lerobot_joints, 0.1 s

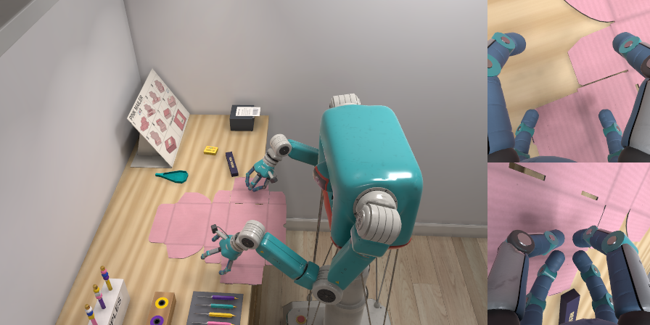R joints -7 15 -8 135 17 -88 46, 371 -250 898, 56 19 -81, 76 -51 41, 16, tips 0 -15 123, 14 0 123, 0 15 123, -15 0 123. L joints 17 -1 -15 110 6 -86 133, 494 110 917, 57 -27 -77, 20 -87 45, 100, tips 0 57 123, 56 0 123, 0 -57 123, -57 0 123. Torso joints 515. Base. Camera 351 1153 2196, 3 -77 -64, -100 1 -5
{"right_j1.pos": -7.0, "right_j2.pos": 15.1, "right_j3.pos": -8.1, "right_j4.pos": 135.4, "right_j5.pos": 17.5, "right_j6.pos": -88.4, "right_j7.pos": 45.7, "right_grip.pos": 13, "right_thumb_x.pos": 0.0, "right_thumb_y.pos": -14.7, "right_thumb_z.pos": 123.3, "right_index_x.pos": 14.5, "right_index_y.pos": 0.0, "right_index_z.pos": 122.7, "right_middle_x.pos": 0.0, "right_middle_y.pos": 14.8, "right_middle_z.pos": 122.8, "right_ring_x.pos": -14.9, "right_ring_y.pos": 0.0, "right_ring_z.pos": 123.3, "left_j1.pos": 16.9, "left_j2.pos": -1.3, "left_j3.pos": -15.2, "left_j4.pos": 110.0, "left_j5.pos": 6.2, "left_j6.pos": -85.9, "left_j7.pos": 133.4, "left_grip.pos": 80, "left_thumb_x.pos": 0.0, "left_thumb_y.pos": 56.9, "left_thumb_z.pos": 122.9, "left_index_x.pos": 56.1, "left_index_y.pos": 0.0, "left_index_z.pos": 123.5, "left_middle_x.pos": 0.0, "left_middle_y.pos": -57.0, "left_middle_z.pos": 123.2, "left_ring_x.pos": -56.6, "left_ring_y.pos": 0.0, "left_ring_z.pos": 123.0, "t1.pos": 514.6, "forward.pos": 0.0, "left.pos": 0.0, "turn_left.pos": 0.0}

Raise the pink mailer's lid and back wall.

{"right_j1.pos": -8.4, "right_j2.pos": 15.5, "right_j3.pos": -12.3, "right_j4.pos": 137.1, "right_j5.pos": 19.5, "right_j6.pos": -86.1, "right_j7.pos": 42.1, "right_grip.pos": 13, "right_thumb_x.pos": 0.0, "right_thumb_y.pos": -15.3, "right_thumb_z.pos": 122.8, "right_index_x.pos": 15.4, "right_index_y.pos": 0.0, "right_index_z.pos": 123.1, "right_middle_x.pos": 0.0, "right_middle_y.pos": 15.8, "right_middle_z.pos": 123.0, "right_ring_x.pos": -15.5, "right_ring_y.pos": 0.0, "right_ring_z.pos": 123.0, "left_j1.pos": 19.3, "left_j2.pos": 1.1, "left_j3.pos": -13.3, "left_j4.pos": 105.4, "left_j5.pos": 13.6, "left_j6.pos": -79.9, "left_j7.pos": 128.8, "left_grip.pos": 80, "left_thumb_x.pos": 0.0, "left_thumb_y.pos": 56.9, "left_thumb_z.pos": 123.7, "left_index_x.pos": 56.4, "left_index_y.pos": 0.0, "left_index_z.pos": 123.4, "left_middle_x.pos": 0.0, "left_middle_y.pos": -57.4, "left_middle_z.pos": 123.1, "left_ring_x.pos": -56.7, "left_ring_y.pos": 0.0, "left_ring_z.pos": 122.9, "t1.pos": 515.0, "forward.pos": 0.0, "left.pos": 0.0, "turn_left.pos": 0.0}
